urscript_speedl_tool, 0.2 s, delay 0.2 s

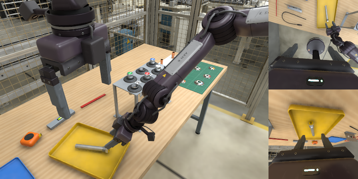R -101 565 459, -64 76 11, -18 0 -98, 56. L -94 206 280, 0 100 0, 49 0 87, 110. Camera 663, -1 58 81, 100 2 0

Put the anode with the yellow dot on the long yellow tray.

speedl(in_tool([-0.011, 0.001, -0.021, 0.00, 0.00, 0.00]), a=5) # right
rq_move(124) # right
speedl(in_tool([0.000, 0.000, 0.000, 0.00, 0.00, 0.00]), a=5) # left
rq_move(0) # left
